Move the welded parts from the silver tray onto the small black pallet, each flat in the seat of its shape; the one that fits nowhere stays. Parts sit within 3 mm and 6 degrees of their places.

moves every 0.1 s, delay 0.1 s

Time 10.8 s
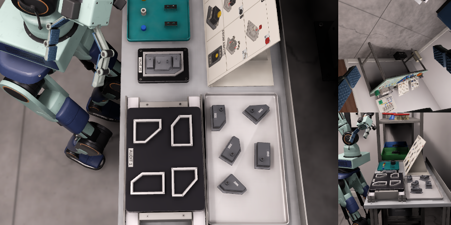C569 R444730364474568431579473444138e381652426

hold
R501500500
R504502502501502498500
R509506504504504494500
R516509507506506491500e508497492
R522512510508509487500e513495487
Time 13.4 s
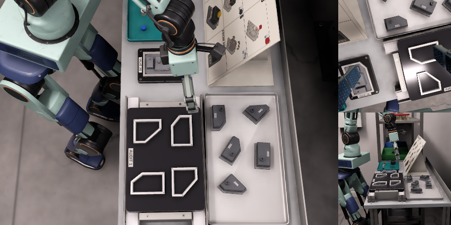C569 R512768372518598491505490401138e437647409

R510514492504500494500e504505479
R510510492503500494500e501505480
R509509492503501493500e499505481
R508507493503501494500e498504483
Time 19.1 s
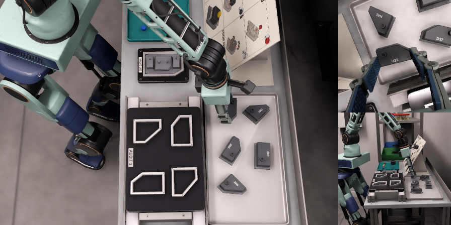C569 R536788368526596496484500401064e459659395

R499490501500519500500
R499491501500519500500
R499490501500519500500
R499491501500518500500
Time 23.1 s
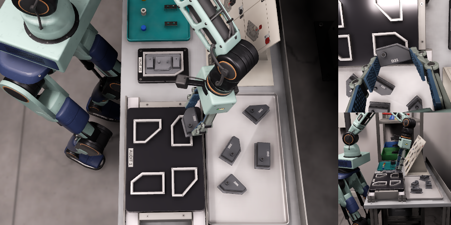C569 R512773353474597496486500599063e477667414

R489508493500511500500
R492510495500505500500
R495507497
hold
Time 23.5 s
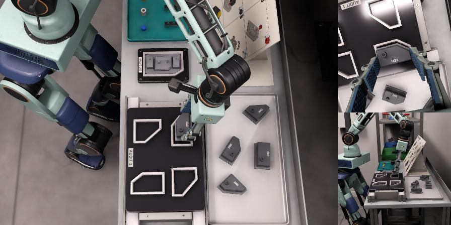C569 R508776351474597500499500600063e478668412

R500500501
hold
hold
hold
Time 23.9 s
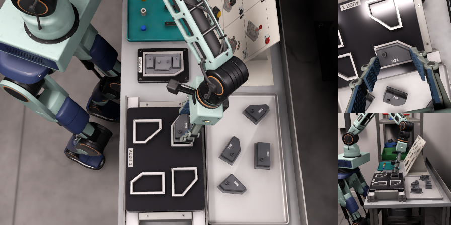C569 R508776351474597499499500600063e478668412

R500501499
R500502499
R501504499
R501504499
R500504499
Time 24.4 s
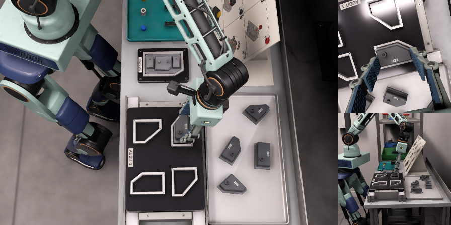C569 R508778350474597499499500600063e478668412

R500504500
R500505500
R500505500
R500505500
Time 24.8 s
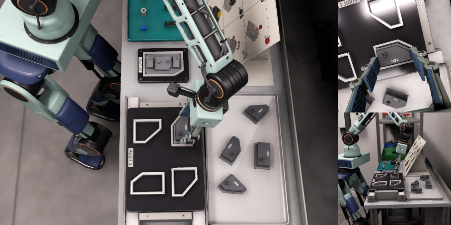C569 R508780350474597499499500600063e479669411

R500505500
R500503500
hold
hold
R500500500
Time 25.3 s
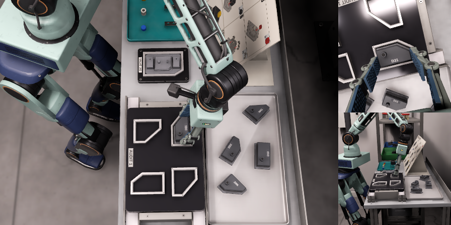C569 R508781350474597499499500600063e480670411

hold
hold
hold
R500500500500500500512
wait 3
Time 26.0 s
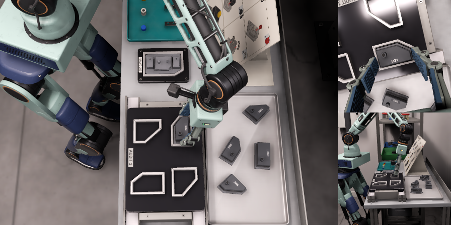C569 R508781350474597499499500600076e479669411

R501497500
R503490500
R509482500500498500474
R520476501500493501500
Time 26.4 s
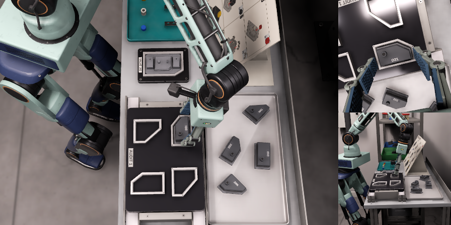C569 R509778350474597499499500600076e479669412

R528477501500488502500
R531485501500484503500
R530493501500482503500
R530497501499481503500
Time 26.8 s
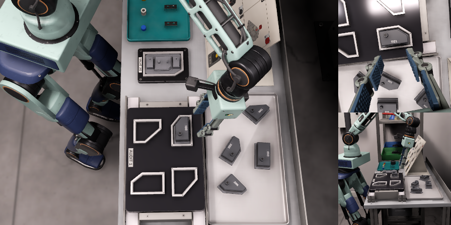C569 R521769351472596494479500598050e482672412

R530499501499481503500
R530501501499481503500
R530504500499481502500
R528508498498481502500
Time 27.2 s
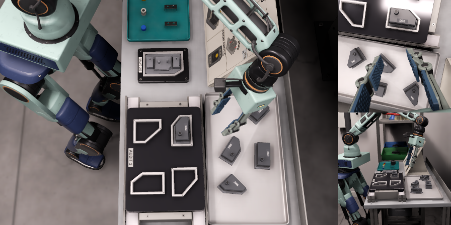C569 R534769351470594484452499588050e488679413

R525513496498482502500
R520520494498482501500
R512524492498481501500
R503526492498482501500
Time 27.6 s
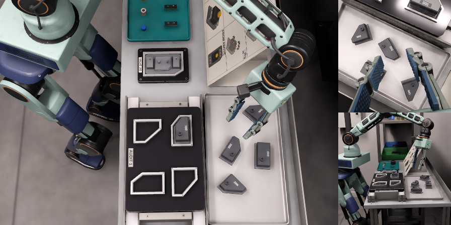C569 R544776348473593474430500571050e493685413

R498525492498485501500
R496521492498490500500
R497515494499495500500
R498507497
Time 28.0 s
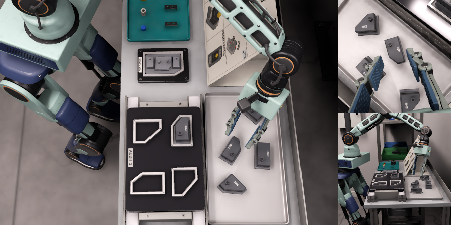C569 R543786345477592467417500556050e493686414

hold
hold
hold
R498509498
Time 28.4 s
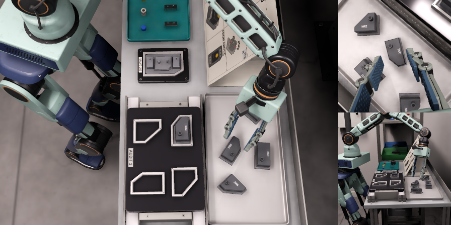C569 R543787345477592467417500556050e493686414

R496517495
R495520493500499500500
R496517494
R497511496
